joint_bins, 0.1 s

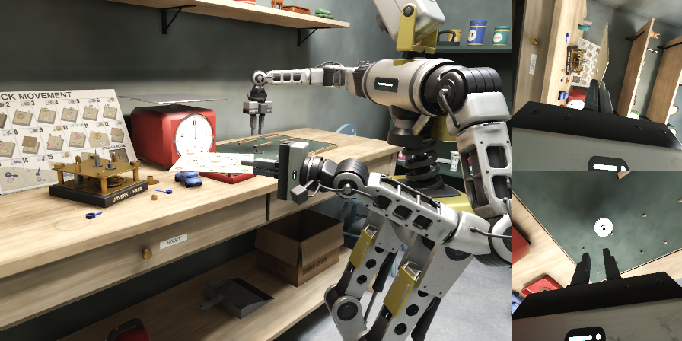R joints 74 93 -78 88 -89 87 60, 341 -563 108, 0 1 -100, -91 -42 0, 24. L joints -4 32 -7 125 49 -23 76, 486 171 168, 86 -50 0, 0 0 100, 1. Torso joints 437. Base. Camera 598 914 370, -17 -95 -27, -99 16 3

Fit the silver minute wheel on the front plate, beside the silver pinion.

123 130 123 122 131 119 120 55 128 128 128 128 128 128 128 0 128 128 128 128
